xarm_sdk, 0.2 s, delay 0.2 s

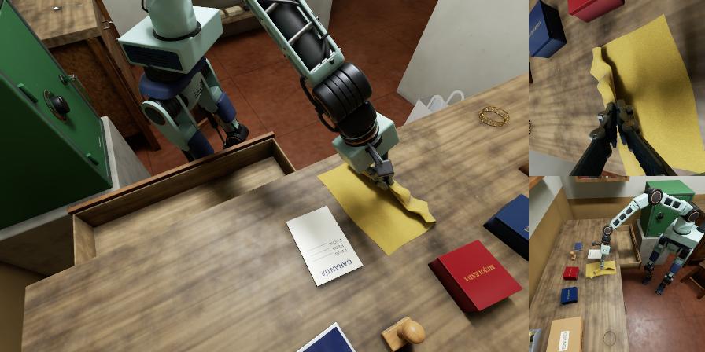R 709 -300 934, 50 16 -85, -57 -69 -46, 2. Camera 575 -680 1418, -22 52 -82, 94 33 -4
arm.set_servo_cartesian([708.9, -299.6, 933.6, -151.8, -14.5, -47.2])
arm.set_gripper_position(13)

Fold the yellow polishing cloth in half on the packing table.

arm.set_servo_cartesian([689.7, -323.2, 920.6, -137.0, -11.9, -50.6])
arm.set_gripper_position(0)
